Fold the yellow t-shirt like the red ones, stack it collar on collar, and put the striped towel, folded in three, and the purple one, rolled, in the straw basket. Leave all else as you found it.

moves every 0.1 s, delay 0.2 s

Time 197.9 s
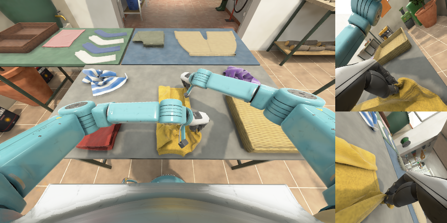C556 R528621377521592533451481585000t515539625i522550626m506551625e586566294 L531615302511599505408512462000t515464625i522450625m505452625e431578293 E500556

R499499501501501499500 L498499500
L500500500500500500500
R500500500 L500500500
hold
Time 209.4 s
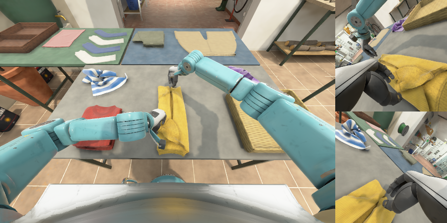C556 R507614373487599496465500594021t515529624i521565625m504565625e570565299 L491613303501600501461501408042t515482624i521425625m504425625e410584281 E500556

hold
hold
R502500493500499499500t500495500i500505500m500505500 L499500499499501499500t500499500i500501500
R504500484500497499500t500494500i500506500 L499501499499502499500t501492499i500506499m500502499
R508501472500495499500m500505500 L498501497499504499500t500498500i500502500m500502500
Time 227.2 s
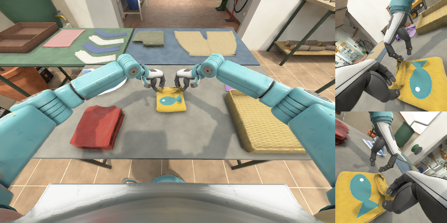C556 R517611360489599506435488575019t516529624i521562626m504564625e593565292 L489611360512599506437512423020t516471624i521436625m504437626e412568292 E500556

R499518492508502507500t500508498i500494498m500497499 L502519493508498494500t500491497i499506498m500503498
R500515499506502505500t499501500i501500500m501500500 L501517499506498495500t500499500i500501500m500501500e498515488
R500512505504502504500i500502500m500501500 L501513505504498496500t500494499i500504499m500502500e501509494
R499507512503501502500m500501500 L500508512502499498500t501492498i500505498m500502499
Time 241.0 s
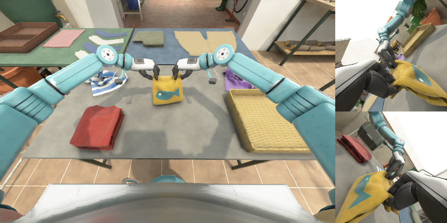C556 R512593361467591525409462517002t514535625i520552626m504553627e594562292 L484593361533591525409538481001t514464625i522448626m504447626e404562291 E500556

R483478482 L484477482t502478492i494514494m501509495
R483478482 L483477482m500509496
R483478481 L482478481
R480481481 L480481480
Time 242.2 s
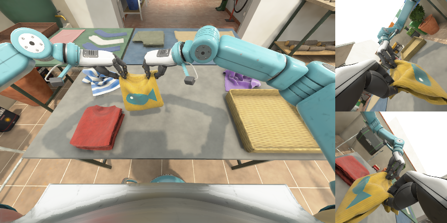C556 R482573337467591525409462517002t514535625i520552626m504553627e588549299 L454573337533591525410538481001t512464625i517448626m503448626e376551267 E500556

R466495480 L467495480
R467496480 L468495481
R468497481 L468497482
R470499482 L469499483
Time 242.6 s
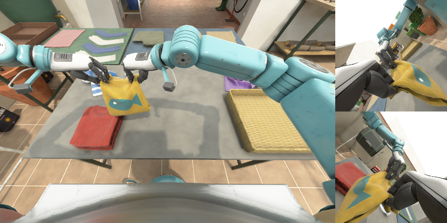C556 R468570328467591525409462517002t514535625i520552626m504553627e578548302 L440570328533591525410538481001t512464625i517448626m503448626e369546254 E500556

R471500483 L471501483
R472502484 L472502484
R473503485 L472502485
R473503485 L472503485
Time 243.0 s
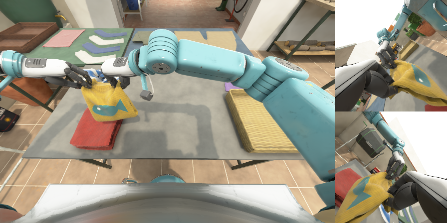C556 R455570321467591525409462517002t514535625i520552626m504553627e566549304 L428570320533591525410538481001t512464625i517448626m503448626e366540242 E500556

R472502485 L472504485
R472502485e474496498 L472503485
R473502485e476486499 L473502485
R476502487e479481499 L476503486
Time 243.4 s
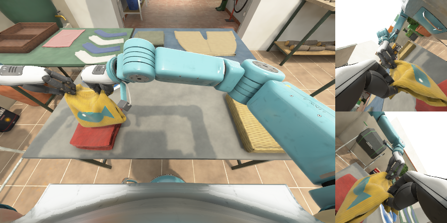C556 R442571314467591524409462518002t514535625i520552626m504553627e551550303 L414571313533591525410538481001t512464625i517448626m503448626e365533230 E500556

R480502489e482483499 L480503489
R486501492e487487499 L486502492
R491501495e492491499 L491501495
L496500498
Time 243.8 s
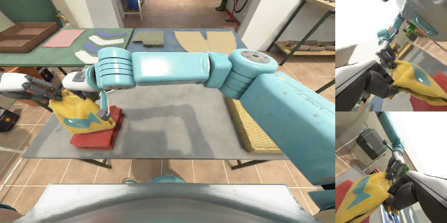C556 R434572309467591525409462517002t514535625i520552626m504553627e545544303 L406572309533591525410538481001t512464625i517448626m503448626e365529226 E500556

R499500499
hold
hold
hold
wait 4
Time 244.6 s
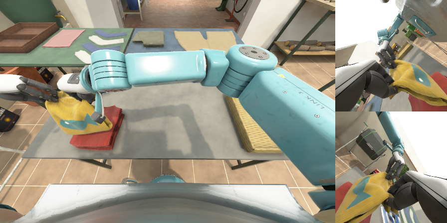C556 R432572308467591525409462517002t514535625i520552626m504553627e542542303 L404572308533591525409538481001t512464625i517448626m503448626e365529225 E500556

hold
R499501498 L499501498
R499502494 L498502496
R497504488 L497504493
R496506484 L496506490
R496508483 L496508488
R496509483 L496508489
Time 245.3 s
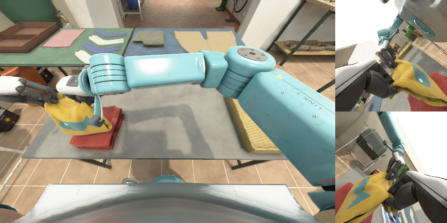C556 R431573306467591525409462517002t514535625i520552626m504553627e541543302 L404573306533591525409538481001t512464625i517448626m503448626e365528223 E500556

R496509487 L497509491
R497510491 L497511494
R499512496 L498512498
R500513500 L499513501
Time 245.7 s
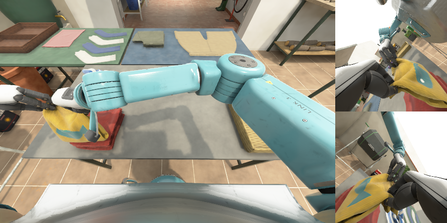C556 R430577299467591525409462518002t514535625i520552626m504553627e539546301 L402577302533591525410538481001t512464625i517448626m503448626e366526220 E500556

R500512506 L500511505
R500510511 L500510508
R501509515 L501509512
R501508516e504498501 L501508514
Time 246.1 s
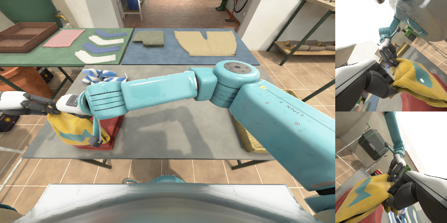C556 R429582299467591525409462517002t514535625i520552626m504553627e539550301 L402582302533591525410538481001t512464625i517448626m503448626e366527221 E500556

R501507517 L501507514
R501507517 L501507513
R501509516 L501509513
R501511515 L501511514
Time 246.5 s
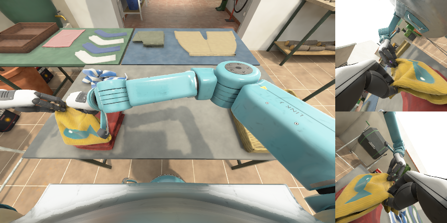C556 R430585305467591525409462517002t514535625i520552626m504553627e540550301 L402586307533591525410538481001t512464625i517448626m503448626e365531227 E500556

R501513514 L501513513
R501515514e502512498 L501515512
R501515514e501516497 L501515512
R501515514e501514497 L501515512
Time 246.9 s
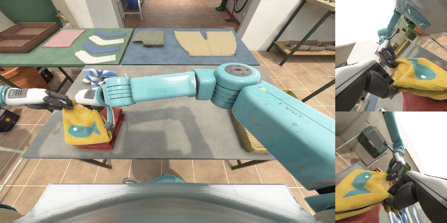C556 R430590312467591525409462517002t514535625i520552626m504553627e541552301 L402590313533591525410538481001t512464625i517448626m503448626e365536232 E500556

R501516513e500509498 L500515512
R501516512501500500500 L500516511
R501516509 L501516509
R501516508e499511496 L501516507
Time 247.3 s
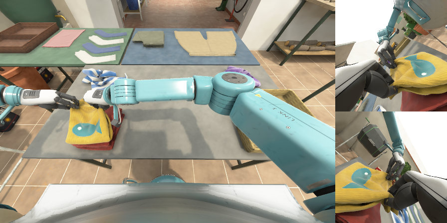C556 R430596318467591525409462518002t514535625i520552626m504553627e541557300 L403597318533591525409538481001t512464625i517448626m503448626e365541238 E500556

R501516506e499515494 L501516506501499501500
R501516505e499514495 L501516505
R501515505e499510496 L500516505500500500500
R501515505 L500515505
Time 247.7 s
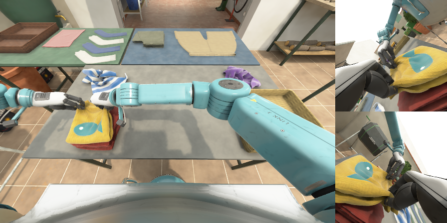C556 R431603321467591525409462517002t514535625i520552626m504553627e540561298 L403604321533591525409538481001t512464625i517448626m503448626e366545242 E500556

R500514503 L500514503
R500513501 L500513502
R500512500 L500511501
R500511500e499509496 L500510501
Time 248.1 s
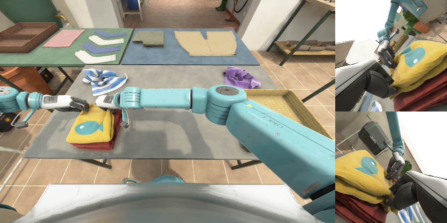C556 R431610323467591525409462517002t514535625i520552626m504553627e540566296 L403611323533591525409538481001t512464625i517448626m503448626e367549245 E500556

R500508500e499510496 L501508501
R500507500t504526490i499483493m501488494e499509496 L501506501t505476491i502517493m501509495
R500507501t505530488i499481491m501487493e499506497 L500506500t506473489i502519492m502510495
Rt505533486i498478490m500486493e499503498 Lt506469487i500522490m502511494
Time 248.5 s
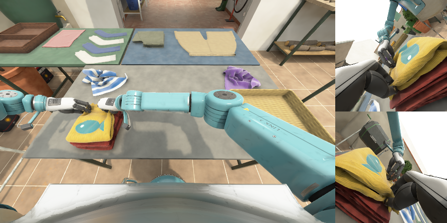C556 R431613323466591525409462517002t514535625i520552626m504553627e539568295 L403613324533591526410538481001t512464625i517448626m503448626e367550246 E500556

Rt504537483i494478489m499484492 Lt505465484i495523489m502513493
Rt505540480i496474486m500483490 Lt505462481i495525487m501515492
Rt507541478i497473485 Lt506459478i496528485m500516491
Rm501482490
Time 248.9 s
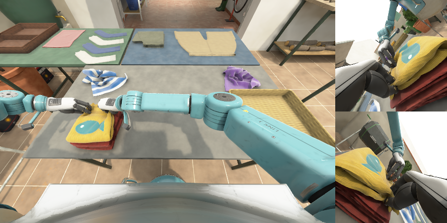C556 R431613323466591525409461517002t513536625i521552626m502553627e539569295 L403614324533591526410538481000t514464625i522449626m505448626e367551247 E500556

L500505500
hold
hold
hold
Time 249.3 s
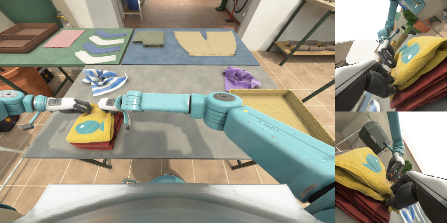C556 R431613324466591526409461517001t514536625i522552626m505554627e539569295 L403614324533591526410538481000t514464625i522449626m503448626e367551247 E500556

R501502503t506538481i497475487m500483491 L499502502t506462481i497526487m502514492
R503499505t503522491i498490495m499495495 L497499503t504478490i499509496m501503496
R503498504t501498498i500511500m499511497 L496498503t502502498i500489500m501487498
R504499502t501485500i500519500m501518498 L496499502t502515500i500484500m501483500
R504499501t502482500i500519499m501518499 L497499501t501519501i499478499m502483500
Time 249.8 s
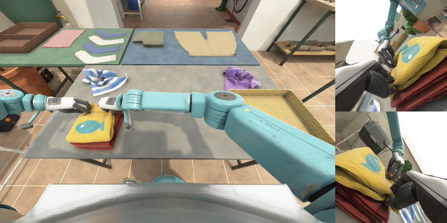C556 R432613324467591525409462517002t514537625i521553626m503555627e540568295 L402613324533591525409538481001t514463624i522448626m502447626e368551247 E500556

R503499500t501483501i500518498 L497498500t500516501i499480498m501488501
R502498499t501493500i500508499m500504500 L497499499t500510500i500490499m501494500
R502499499t500496500i500501500 L496500499t501507500i500499500m500498500
R503499500t500499500i500497501 L496499500i500503501
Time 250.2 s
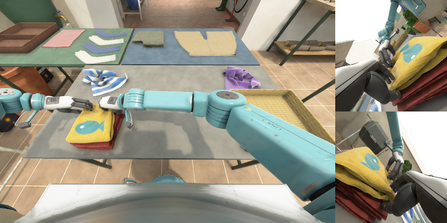C556 R433612324467591525409462517037t515521624i521574625m504573625e541568296 L401612325533591525409538481036t515477624i521426625m504428625e368551247 E500556

R503499500t500501500m500499500 L497499500
R503499500 L497499500t500499500
R503499500 L497499499t500497500
R503499499 L498499499
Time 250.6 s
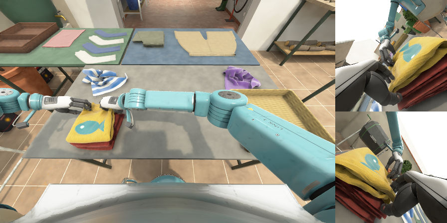C556 R434612324467591525409462517037t515520624i521573625m504573625e543568296 L400612324533591525409538481040t516483624i521427625m504427625e368550247 E500556

L499499500
Lt499498500
L500500500
R500500500
hold
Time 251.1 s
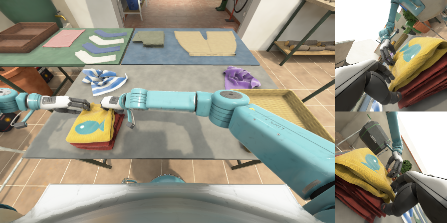C556 R435611324467591525409462517036t515521624i521573625m504572625e544568296 L399612324533591525409538481037t515479624i521427625m504427625e368550246 E500556

hold
R502498500 L498499500
R504496500 L496497500
R507494500 L493493500
R509491500 L491490500
R510486501 L491486500
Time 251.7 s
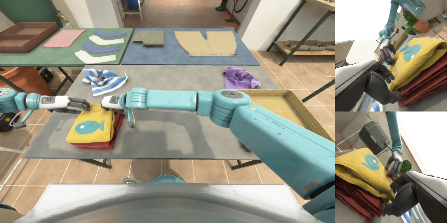C556 R436610324467591525409462517036t515521624i521573625m504572625e545568297 L398611324533591525409538481036t515478624i521427625m504427625e368550246 E500556

R511481501 L491482500
R511478500 L491478500
R511477500 L492476500
R508481500 L494481500
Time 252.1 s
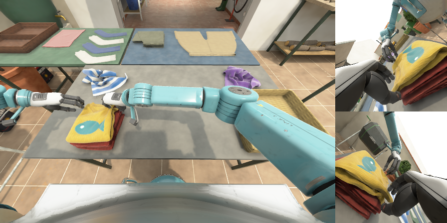C556 R440605324467591525409462517036t515521624i521573625m504572625e550566299 L394605324533591525409538481036t515478624i521427625m504427625e367548245 E500556

R505487500 L496487500
R502494500 L497494500
R501498500
hold
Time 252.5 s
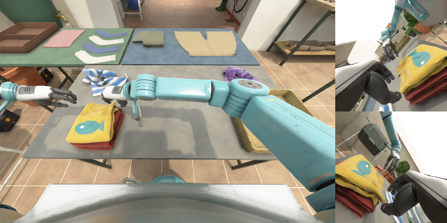C556 R444597324467591525409462517036t515521624i521573625m504572625e554562301 L392597324533591525409538481036t515478624i521427625m504427625e366546244 E500556

hold
R494500500499500499500 L499498502499499500500
R487500499498500498500 L496495504498498501500
R478501498497501497500 L493492506497496501500
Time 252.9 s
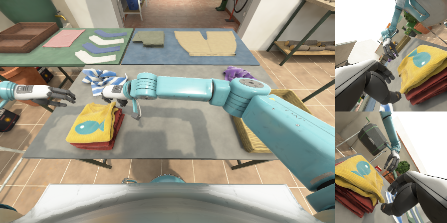C556 R444596324467591525409462517036t515521624i521573625m504572625e554561301 L391597324533591525409538481036t515478624i521427625m504427625e366545244 E500556

R471501497497501496500 L491489509497494501500
R467501497496501495500 L489487510496494502500
R466501497496501495500 L489487510496494502500
R467502497497501496500 L490487511496494502500
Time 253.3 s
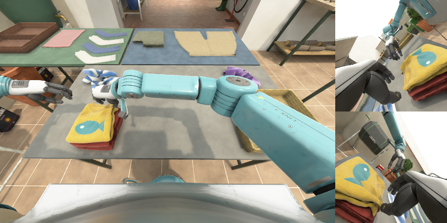C556 R434597323472594521407468520036t515521624i521573625m504572625e544559300 L388593327530593523410535473036t515478624i521427625m504427625e367545245 E500556

R471503496497501496500e462489486 L491487512496493502500
R481504498e475490490 L494488513496492502500
R492503500 L497491513497492501500
L499495509498494501500
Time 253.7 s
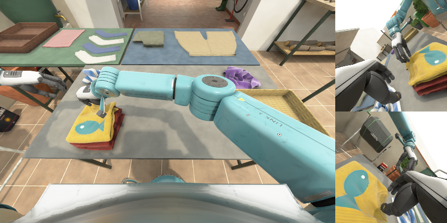C556 R421598321478596516406475522036t515521624i521573625m504572625e527555295 L384588332525595520412531463036t515478624i521427625m504427625e367545248 E500556

hold
hold
hold
hold
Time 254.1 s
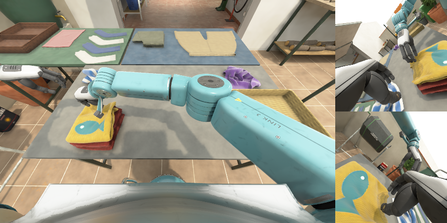C556 R420599321478596517406475523036t515521624i521573625m504572625e524553294 L383586335522596519415529456036t515478624i521427625m504427625e368545250 E500556

R501505499500499500500 L502499504500498500500
R502510499 L504497508499496501500e500495503
R503515500500498501500 L506495513498493502500
R505517500500497502500 L506494515498490502500
R508515500500498502500 L508496515498490502500
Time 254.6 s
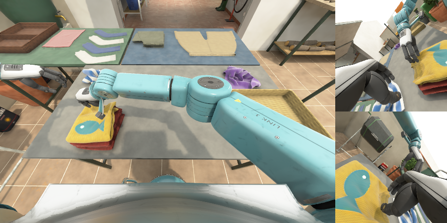C556 R421600321478596516406475522036t515521624i521573625m504572625e524555294 L384585336521596519416528453036t515478624i521427625m504427625e368544251 E500556

R511510499 L509497513497490501500
R515506500 L509499511497491501500
R517503500 L509500510497493501500
R518501500 L509500509498494501500
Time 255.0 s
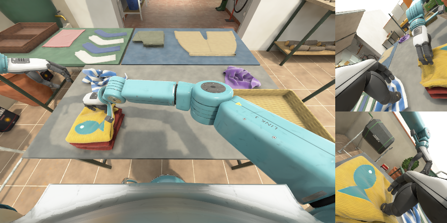C556 R424606321476596516406473519036t515521624i521573625m504572625e528559294 L387583342516597518423524441036t515478624i521427625m504427625e368543252 E500556

R518501500 L509499509498494500500
R518501501 L510499509497495500500
R520500502499500500500e520499506 L511500510497495501500
R526497506499504500500e526498507 L515502509498494501500
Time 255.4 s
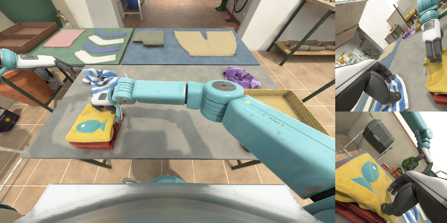C556 R431607321476596516406473519036t516521624i521573625m504572625e537560297 L390583346513598516429520433036t515478624i521427625m504427625e369543254 E500556

R532493509498508500500 L521502508498493501500
R538489513497511499500 L526503507498492501500
R541487515497513499500 L528503508499492501500
R542487516498514499500 L529504508499491501500
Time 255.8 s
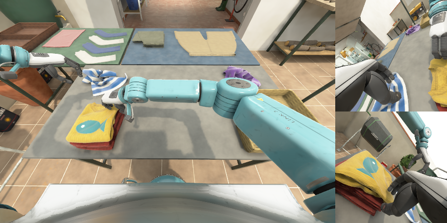C556 R442606323476596516407473525036t516521624i521573625m504572625e547561300 L397584350511599513435517426036t515478624i521427625m504427625e370543257 E500556

R540487515498514499500 L528503507499491500500
R533490513498511499500 L523502506500493500500
R524493510498508500500e519494501 L516502504500495500500
R513496505e510495501 L509502502
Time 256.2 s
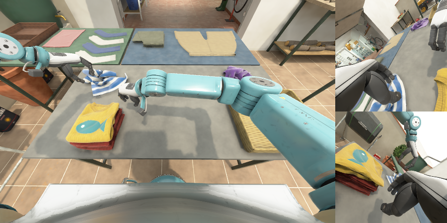C556 R459600330481597517414475544036t516521624i521572625m504572625e562561301 L409585353508599512445514418036t515478624i521427625m504427625e371543260 E500556

hold
hold
R499500500
hold
